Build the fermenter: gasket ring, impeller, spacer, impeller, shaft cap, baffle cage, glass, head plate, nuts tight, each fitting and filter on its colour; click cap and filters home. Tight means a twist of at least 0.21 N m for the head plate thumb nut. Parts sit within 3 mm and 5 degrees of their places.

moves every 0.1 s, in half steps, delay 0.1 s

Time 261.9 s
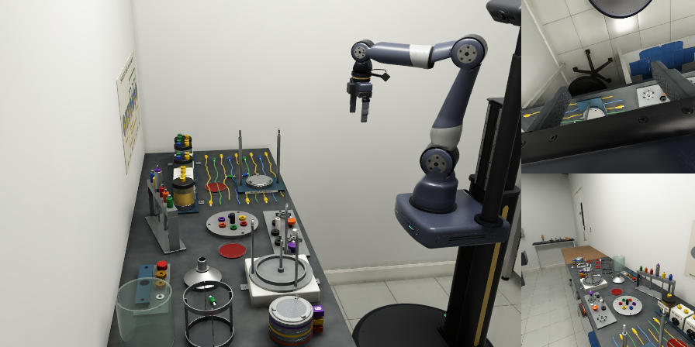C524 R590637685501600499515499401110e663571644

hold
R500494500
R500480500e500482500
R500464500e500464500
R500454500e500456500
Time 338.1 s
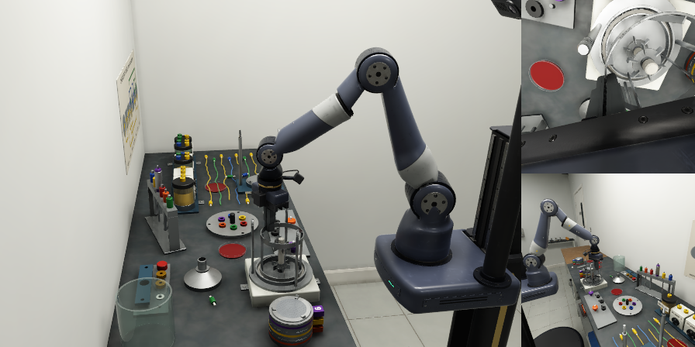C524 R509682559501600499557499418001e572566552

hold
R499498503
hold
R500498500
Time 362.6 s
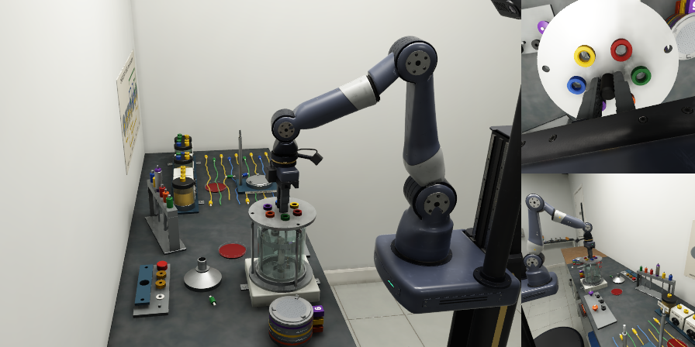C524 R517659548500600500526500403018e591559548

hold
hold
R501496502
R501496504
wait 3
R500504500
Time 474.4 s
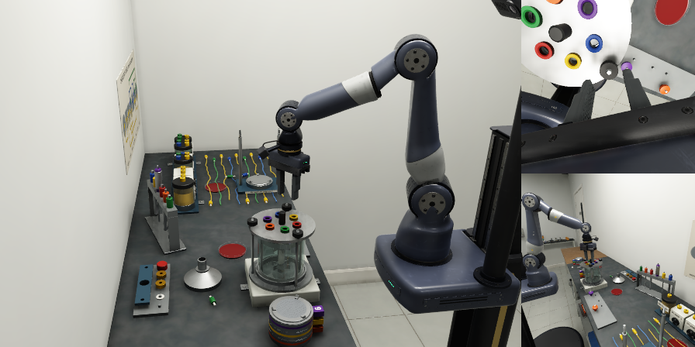C524 R521658567500600500418500558040e594558552

R490484491502414499500
R488486489500412500500
R487488488500412500500
R485492486500412500500
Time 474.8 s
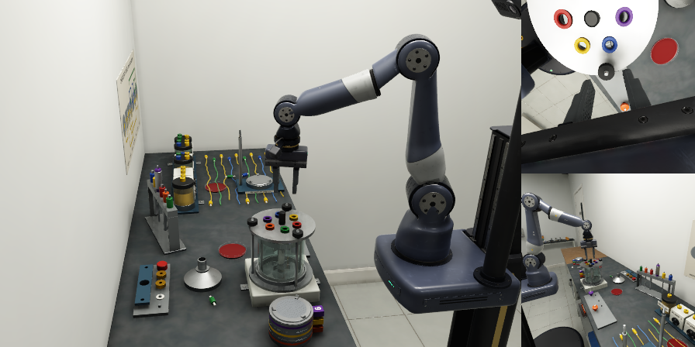C524 R519654565500600501400500505040e594558551

R485494486500414500500
R485496486502414499500
R485496486502414499500
R485496486500412500500
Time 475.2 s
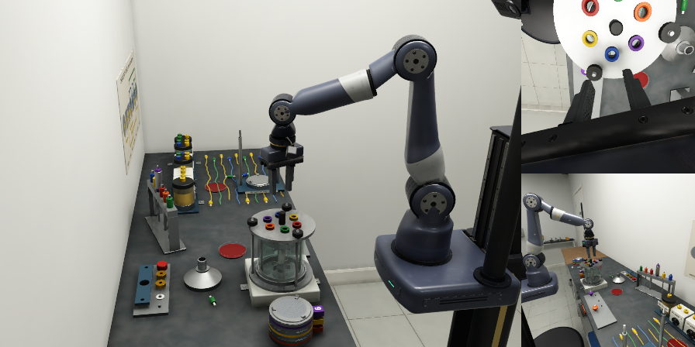C524 R515653562500600501417500444040e592559551

R485498486500412500500
R485500486500412500500
R485500486500414500500
R484500484500414500500
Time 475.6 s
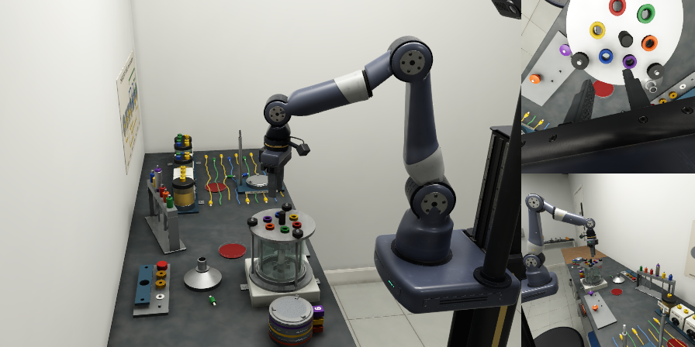C524 R512653559499600500469500405040e589559550

R484502484500414500500
R485504486500414500500
R486504486500412500500
R486502486500414500500
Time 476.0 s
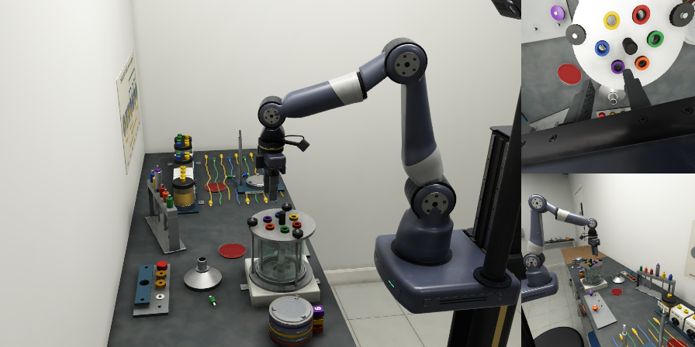C524 R508654555500600499540500409040e585561550

R485502486502414499500
R485504486502414499500
R485506488500414500500
R487506488500412500500
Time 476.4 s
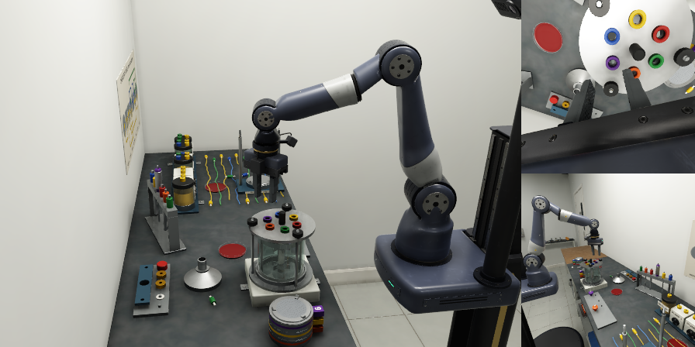C524 R505654552500600500583500445040e583562549

R486506486500412500500
R486508486500412500500
R485508488500414500500
R487508488501414502500
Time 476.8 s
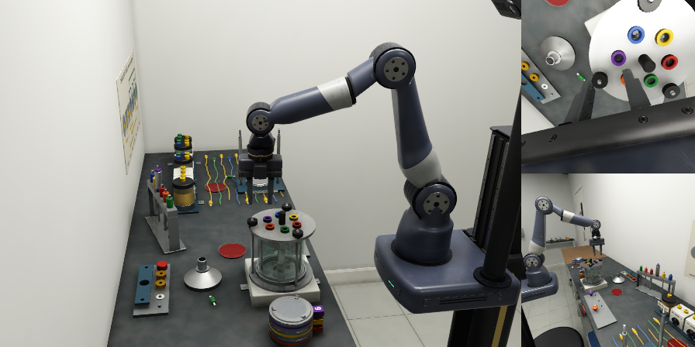C524 R501656549501600500600499507040e579563548

R487510488501412502500
R488512489500412500500
R488512491500414500500
R491514493500414500500
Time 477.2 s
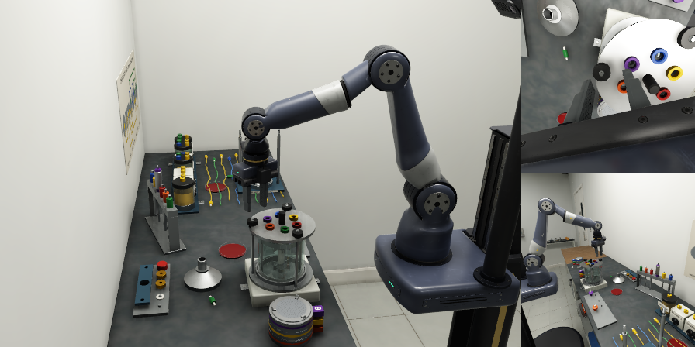C524 R498658547501600500575499566040e575565547

R494516494500420500500
R497518497500444500500
R499518498501468502500
R500512500501486502500
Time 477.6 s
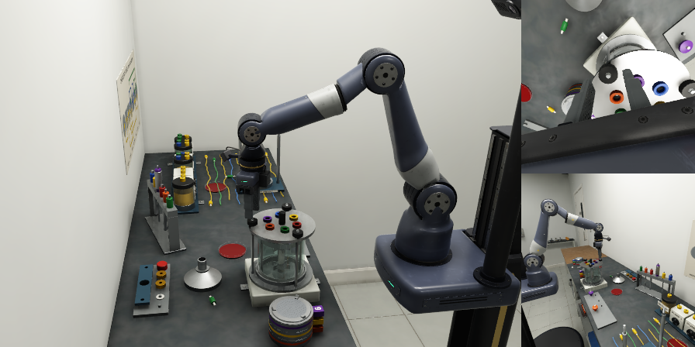C524 R496662545501600500529500596040e573566547

hold
hold
R503498501
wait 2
R503508501
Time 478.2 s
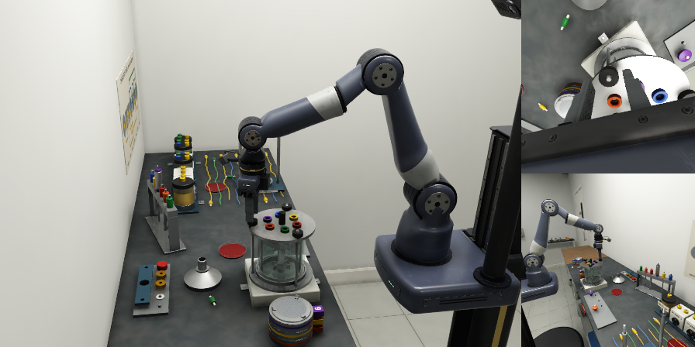C524 R496664545500600500523500597040e572566547

R505518502
R505520502
R503518501
R503514501499500498500
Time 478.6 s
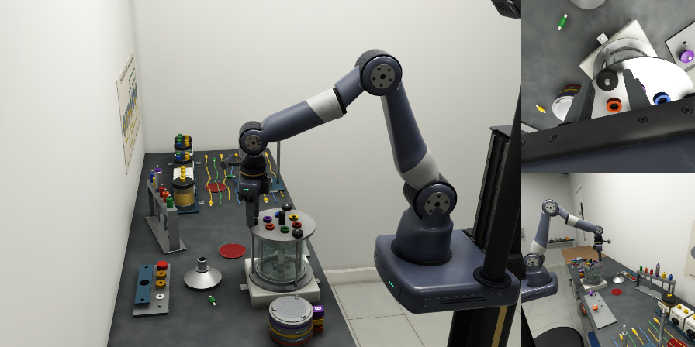C524 R497668545500600500524500597040e571567547

R502510499
hold
hold
hold
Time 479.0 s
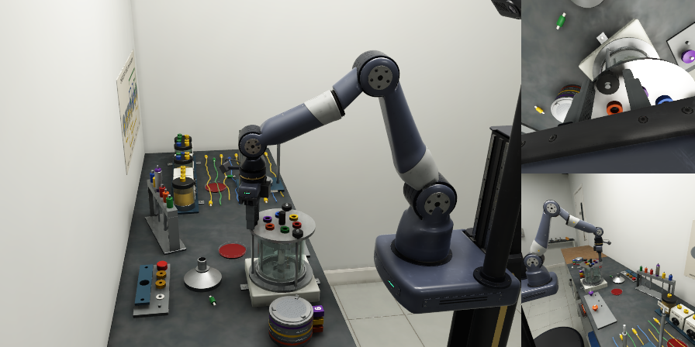C524 R497669545501600500524500597040e570567547

R501498502500500500492
hold
R501500502500500500492
R503500501501500502492
R503500501501500502492
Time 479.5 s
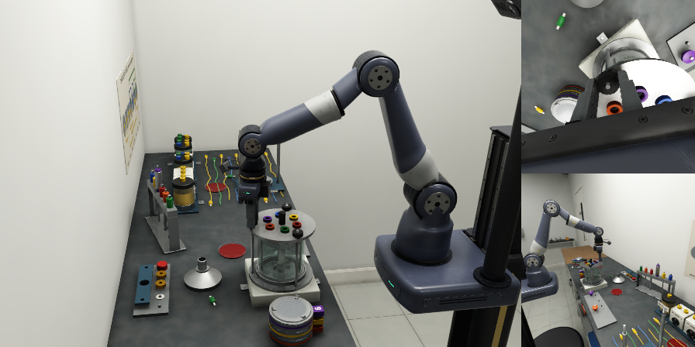C524 R497669545501600500524500597028e570567547

R503500501500500500500
R503500501500526500492
R503500501500570500500
R503500501500602500500
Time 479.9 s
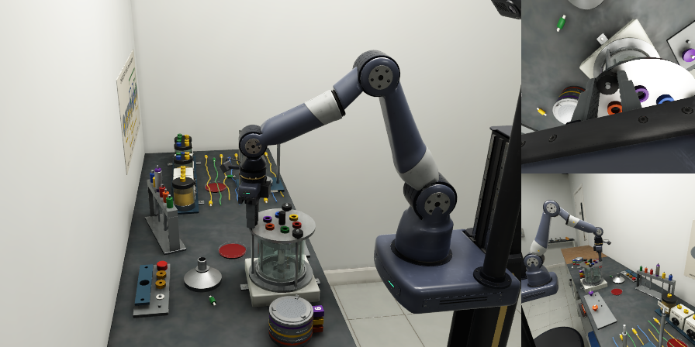C524 R497669545500600500531499595027e570567547

R503500501498612501500
R503500501498612501500
R503500501498614501500
R503500503500616500500
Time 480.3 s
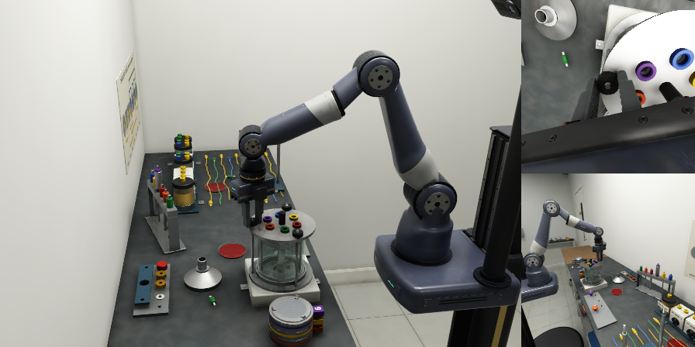C524 R497669545501600500589499545027e570567547

R503500503500614500500
R503500503500614500500
R503500503500614500500
R505500502500614500500
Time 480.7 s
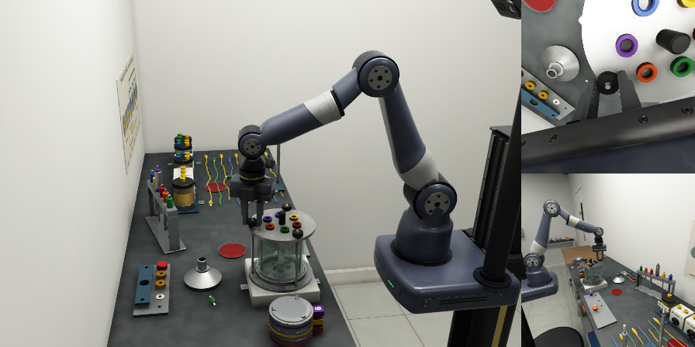C524 R497669545501600500588499453027e570567547

R505500502501614502500
R505500502501614502500
R505500502500614500500
R505500502500616500500
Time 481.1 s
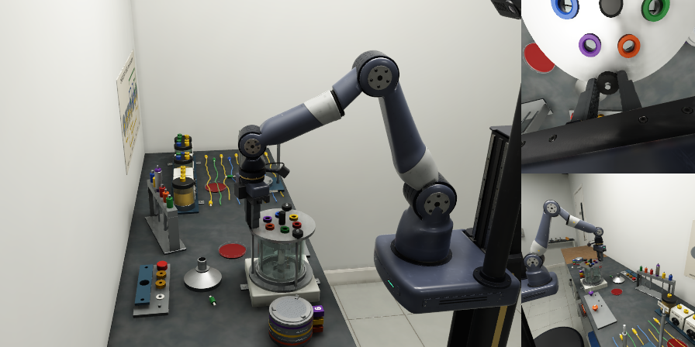C524 R496669545501600500534500406027e570567547

R505500502500614500500
R504500501500614500500
R504500501500614500500
R504500501500614500500
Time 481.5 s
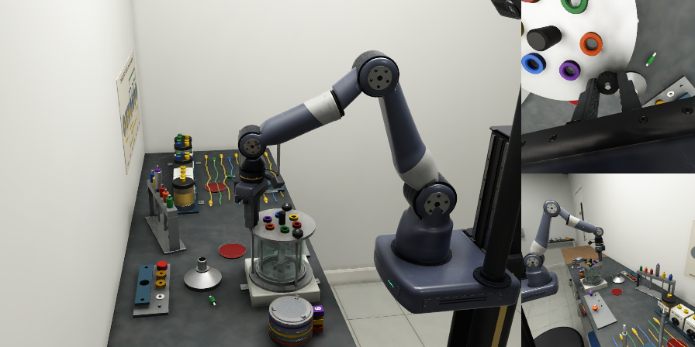C524 R496669545501600500451501413027e570567547

R504498501500614500500
R504498501500614500500
R504500501500614500500
R503500501500614500500
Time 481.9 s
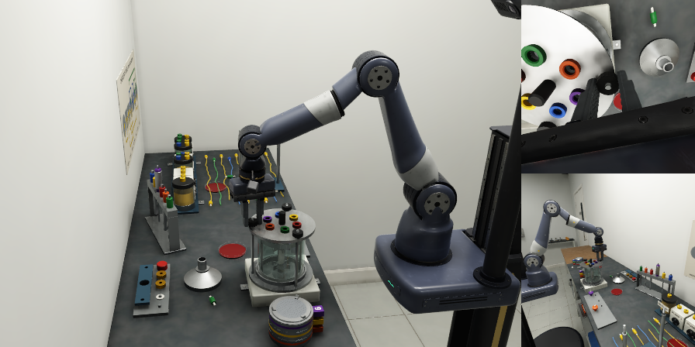C524 R497669545501600500402501480027e570567547

R503500503500616500500
R503500503500590500500
R504500501500546500492
hold
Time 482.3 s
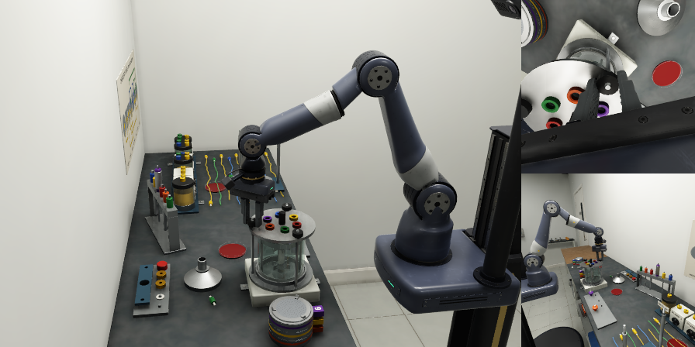C524 R497669545501600500417501556027e570567547

hold
hold
hold
R503498501500502500510
R503498501500502500508
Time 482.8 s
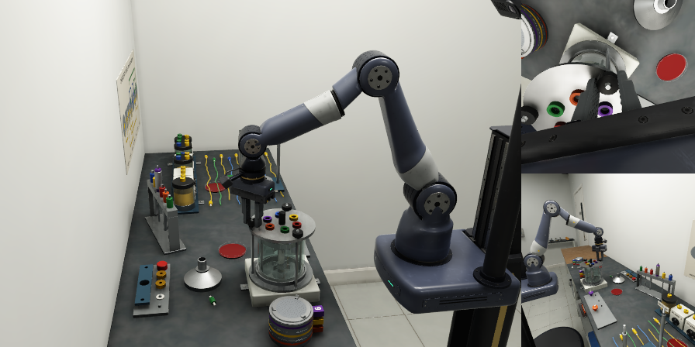C524 R497669545501600500418501558026e570567547

hold
hold
R502494499
R502482499
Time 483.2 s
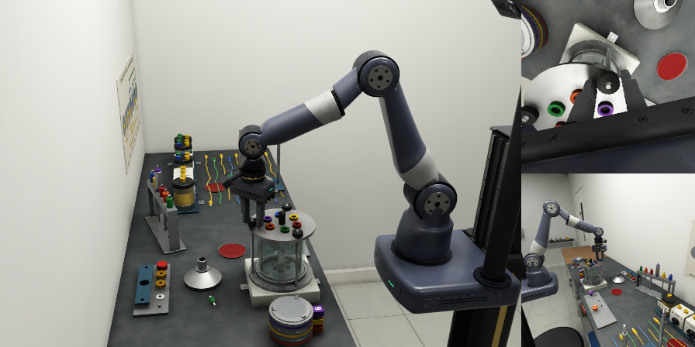C524 R497669545501600500419501558034e570567547

R501466502
R501448502
R503446501
R503458501
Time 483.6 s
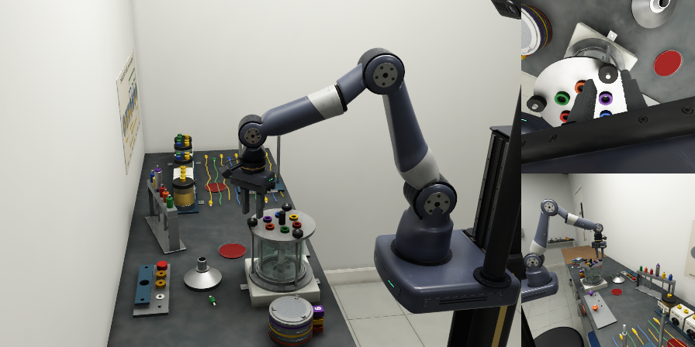C524 R497661545501600500419501558034e573566547

R503476501
R502490499
R500498500
hold
